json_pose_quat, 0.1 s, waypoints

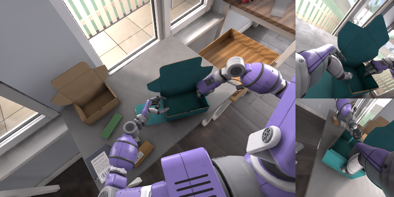R 440 -46 50, 3 5 -100, 2 100 5, 0, tips 16 35 124, 17 53 123, 7 46 60, -10 43 56. L 442 157 73, -3 -97 -24, -100 3 1, 29, tips 20 -16 125, 17 -78 126, 6 -44 73, -10 -40 65. Base. Camera 129 220 795, 46 2 -89, -23 -96 -14
{"right": {"position": [0.440, -0.046, 0.050], "rotation": [0.014, 0.010, 1.000, 0.023], "gripper": 0.000, "thumb": [0.016, 0.035, 0.124], "index": [0.017, 0.053, 0.123], "middle": [0.007, 0.046, 0.060], "ring": [-0.010, 0.043, 0.056]}, "left": {"position": [0.442, 0.157, 0.073], "rotation": [0.445, 0.552, -0.561, 0.427], "gripper": 0.029, "thumb": [0.020, -0.016, 0.125], "index": [0.017, -0.078, 0.126], "middle": [0.006, -0.044, 0.073], "ring": [-0.010, -0.040, 0.065]}, "base": [0.000, 0.000, 0.000]}

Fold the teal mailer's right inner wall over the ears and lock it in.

{"right": {"position": [0.439, -0.048, 0.047], "rotation": [-0.001, 0.012, 1.000, -0.020], "thumb": [0.018, 0.058, 0.115], "index": [0.019, 0.041, 0.117], "middle": [0.007, 0.045, 0.065]}, "left": {"position": [0.443, 0.157, 0.066], "rotation": [0.447, 0.557, -0.559, 0.422], "gripper": 0.034, "thumb": [0.015, -0.013, 0.124], "index": [0.015, -0.080, 0.126], "middle": [0.006, -0.044, 0.071]}}
